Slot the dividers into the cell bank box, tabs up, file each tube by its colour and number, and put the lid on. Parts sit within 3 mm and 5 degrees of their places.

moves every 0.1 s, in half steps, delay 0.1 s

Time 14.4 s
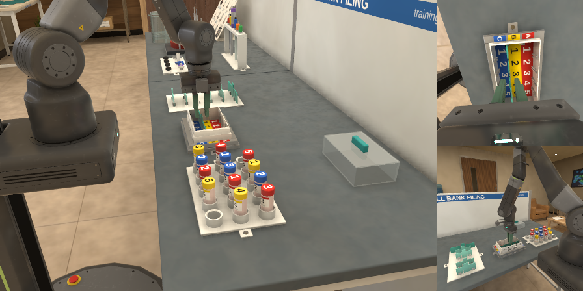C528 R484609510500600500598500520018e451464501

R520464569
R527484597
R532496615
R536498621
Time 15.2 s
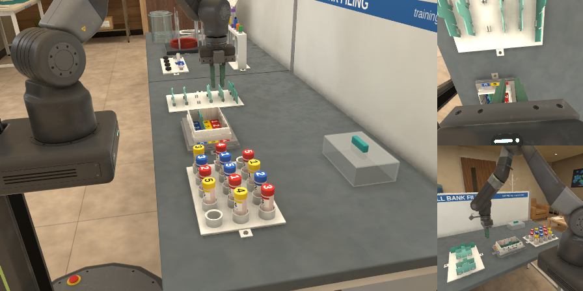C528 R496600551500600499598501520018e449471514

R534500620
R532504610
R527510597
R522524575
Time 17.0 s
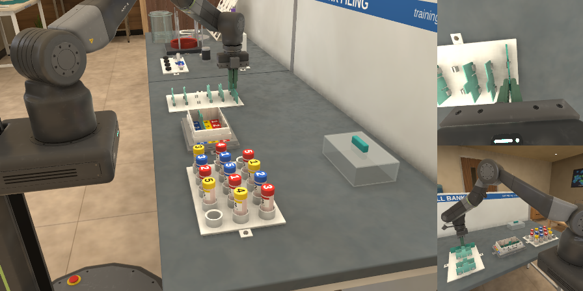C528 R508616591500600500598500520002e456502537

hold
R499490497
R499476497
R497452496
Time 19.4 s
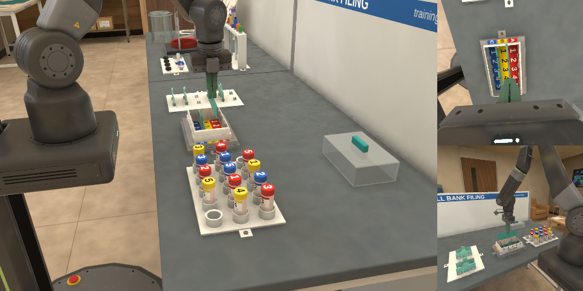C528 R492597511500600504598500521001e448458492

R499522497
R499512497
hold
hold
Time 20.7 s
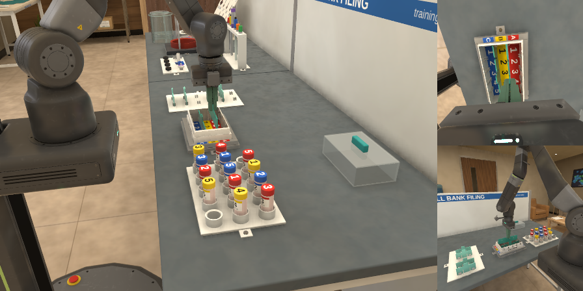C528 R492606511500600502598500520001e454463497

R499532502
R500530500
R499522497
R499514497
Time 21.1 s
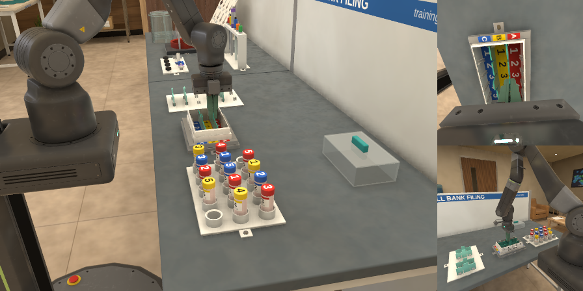C528 R492613511500600500598500520001e457468502

hold
hold
R498500499500500500517
hold
hold
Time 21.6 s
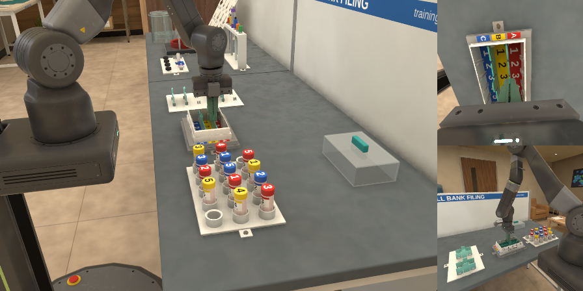C528 R492614511500600500598500520001e459469503

hold
R499496497
R499484497
R496468498
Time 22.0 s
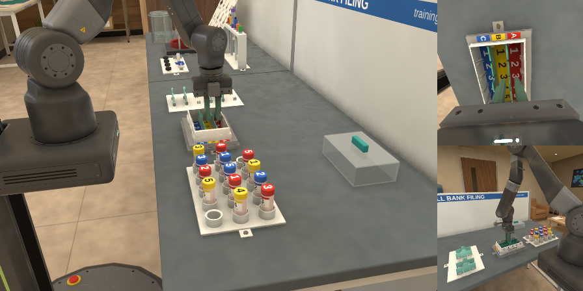C528 R492613511500600500598500520018e459469503

R493450506
R487438518
R473450543
R459472567
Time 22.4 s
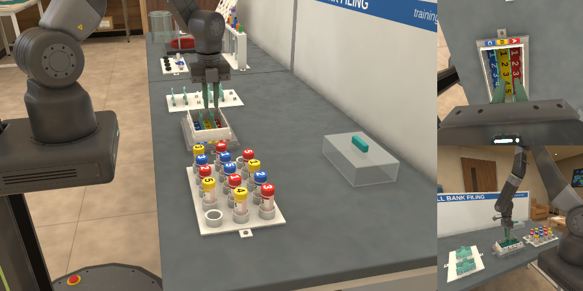C528 R491604513500600500598500520018e452463499

R446488590
R440496604
R438500608
R438500608
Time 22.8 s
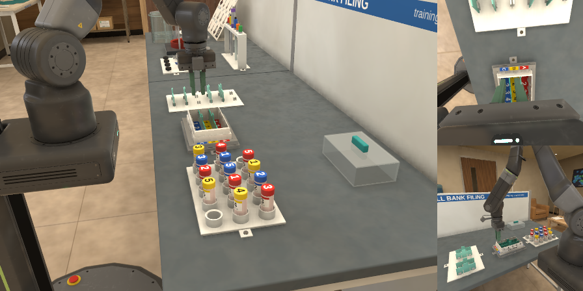C528 R478600534500600500598500520018e441462506

R436500607
R436498607
R438498603
R441502601
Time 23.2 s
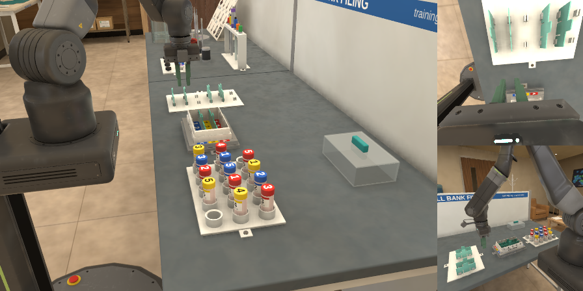C528 R466600555500600499598500520018e432465516

R449510589
R457520573
R470538550
R480552533
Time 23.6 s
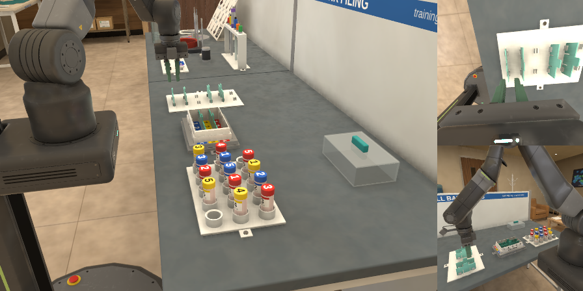C528 R454604576500600500598500520018e425471526

R490554515
R496548505
R499532497
R501516498
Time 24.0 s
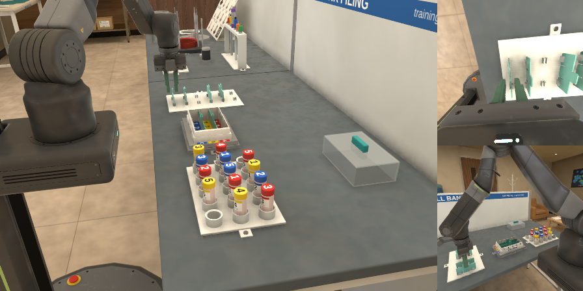C528 R452615579500600500598500520018e425479534

R501506498
hold
hold
hold
R499498497500500500482
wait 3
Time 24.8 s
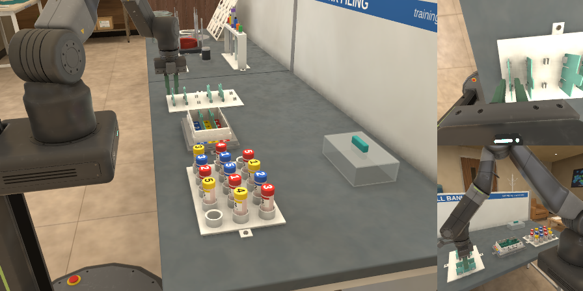C528 R452617579500600500598500520018e425481536

hold
hold
R500490500
R500476500
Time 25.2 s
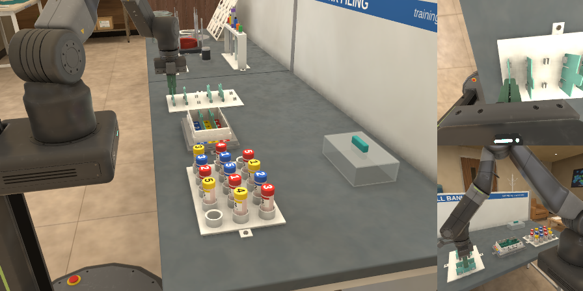C528 R452617579500600500598500520001e425481536

R500450496
R502422492501502498500
R508414479501510498500
R518426458500524500500
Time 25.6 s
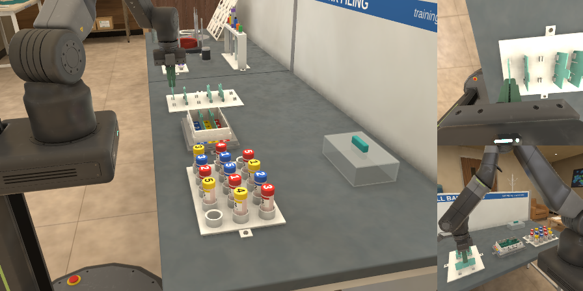C528 R453606579500600500598500520001e424474530

R532448429500540500500
R544474402503554499500
R551490387503562499500
R552498381503564499500
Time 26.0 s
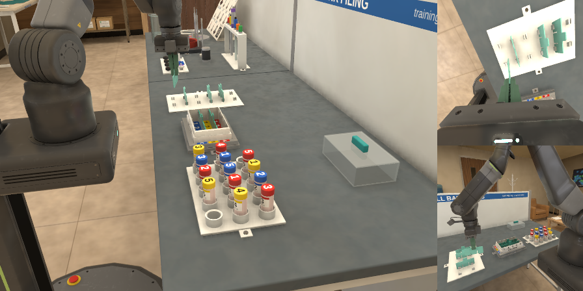C528 R459595565501600501600499492001e426464517

R553500379501564498500
R555498380502566496500
R555498380502566496500
R553500379501566498500
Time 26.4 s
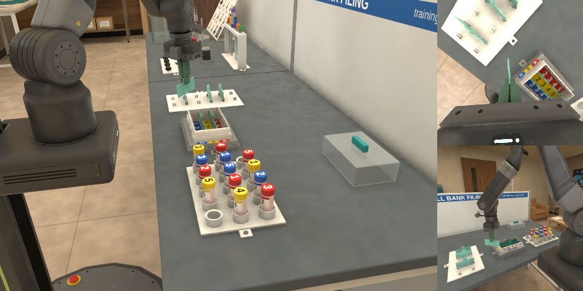C528 R471595539503600502584499446001e432458505

R552500381501564498500
R552498385501562498500
R547498396502556496500
R539500412501548498500
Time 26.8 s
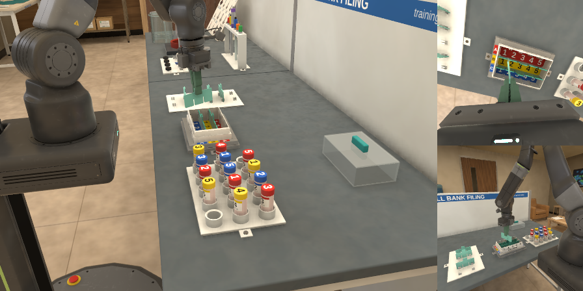C528 R482595514505600502549499413001e440455493

R528500436501536498500
R518502458501522498500
R511512476500512500500
R504526491498506499500
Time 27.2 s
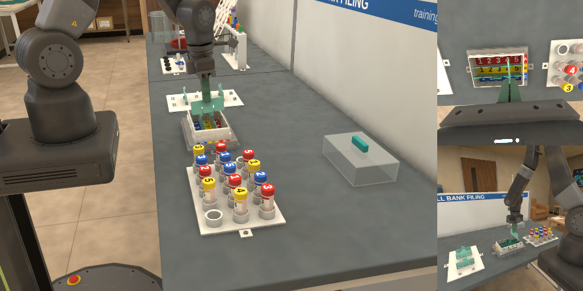C528 R489595499506600502523501403001e444454486

R501530498
R500524500
R498514499
hold
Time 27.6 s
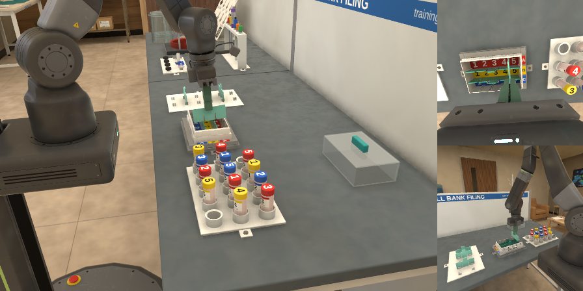C528 R490601498506600501520500402001e449458489

hold
hold
R499508497
R497516496
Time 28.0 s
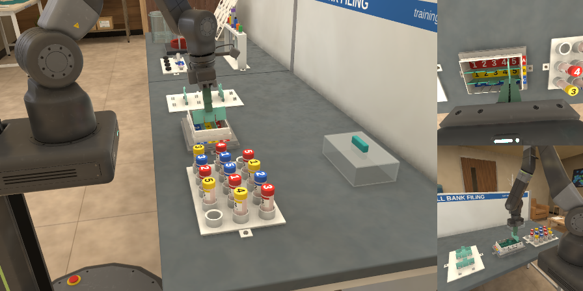C528 R490601498507600501520500402001e450458490

R496516498
R496510500
R498508499501500503500
R501512498499500506500
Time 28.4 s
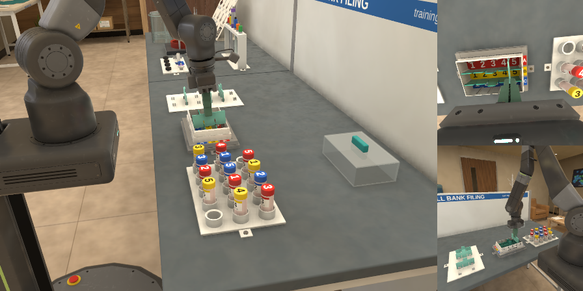C528 R489605498506600501520500402001e452460492

R501520498498500508500
R502528501498500508500
R500532500499500506500
R501530498
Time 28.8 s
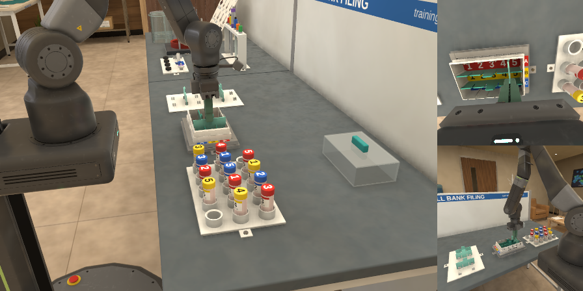C528 R490610498501600500520500402001e457463494

R499522497
R498514499
hold
hold
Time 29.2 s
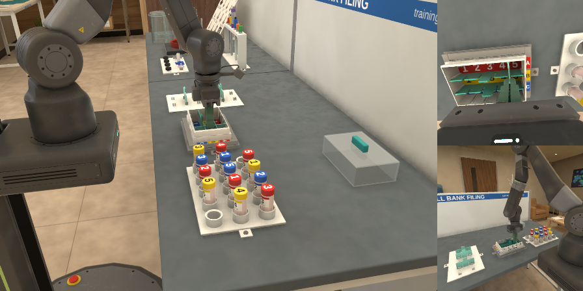C528 R490614498500600500520500402001e461467497

R498502499501500498517
hold
hold
R499502497500500500500
hold
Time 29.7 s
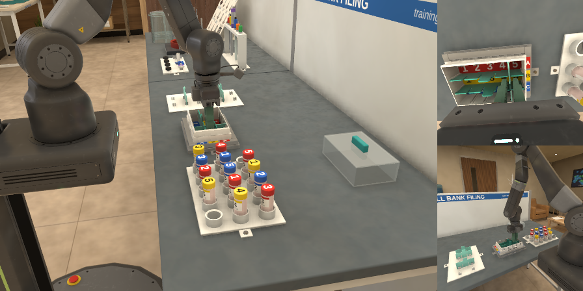C528 R490614498500600500520500402018e461468497

hold
R498496499
R498484499
R497470501
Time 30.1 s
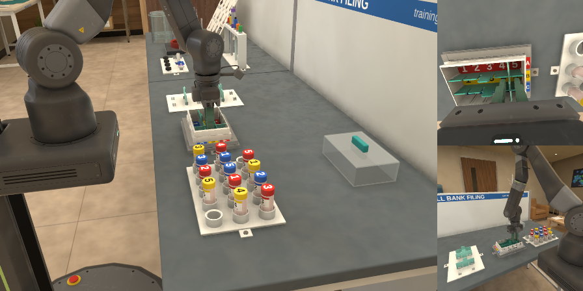C528 R490614498500600500520500402018e461468497

R497450507500496500500
R494438517500490500500
R485448541500476500500
R476470569500462500500
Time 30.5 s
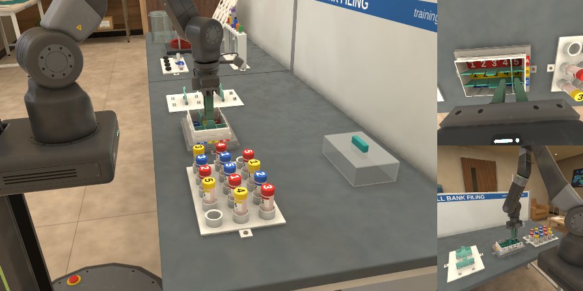C528 R489605500500600500524500403018e453461493

R469486594500450500500
R466494610500442500500
R462500613500438500500
R463500615502438501500
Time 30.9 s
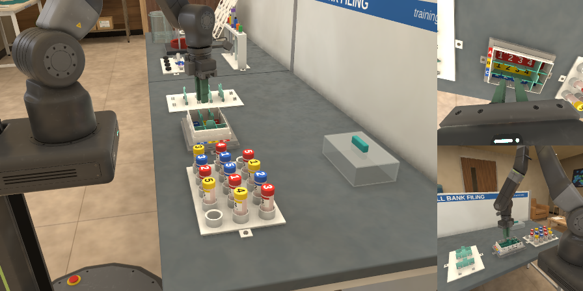C528 R483600519500600500556499417018e444460500

R463500615502438501500
R463500615500436500500
R461500614500436500500
R462498613502438501500
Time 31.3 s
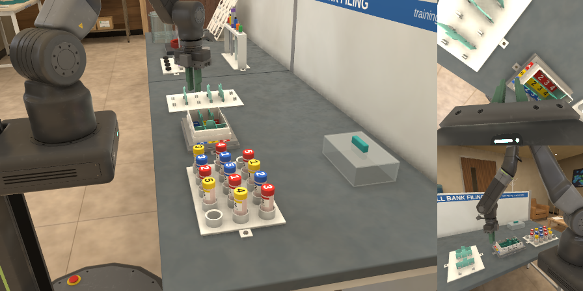C528 R475601544501600499588499452018e438464512

R464498609502440501500
R466502604502444501500
R471512590502452501500
R477522573500460500500
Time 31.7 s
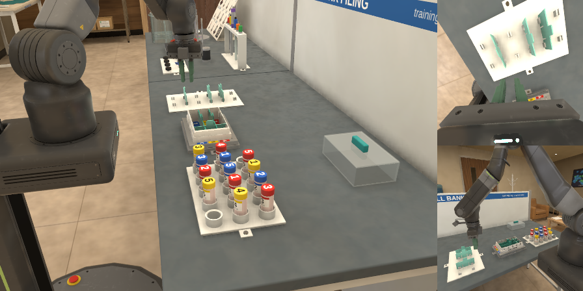C528 R468601566500600500600500491018e432470523

R485538550500472500500
R490552531502482501500
R496552514502490501500
R497544505
